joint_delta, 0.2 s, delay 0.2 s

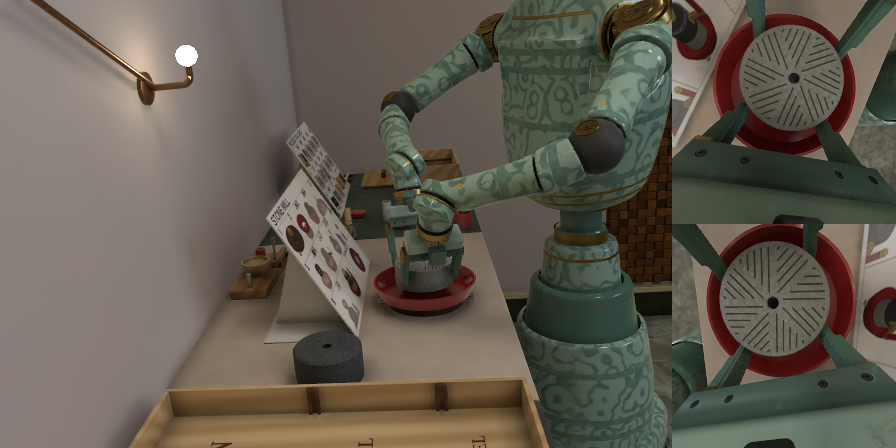R joints 66 20 -95 86 82 -67 14, 449 -7 83, 8 29 -95, 97 -25 0, 95. L joints 60 29 -81 74 108 -71 -48, 475 95 81, -11 -45 -89, -97 25 0, 95. Torso joints 365. Base. Camera 1060 1215 603, -31 -90 -30, -93 36 -10

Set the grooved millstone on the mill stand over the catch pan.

R493494507496487522495497 L491492506497509508485497 B500500500
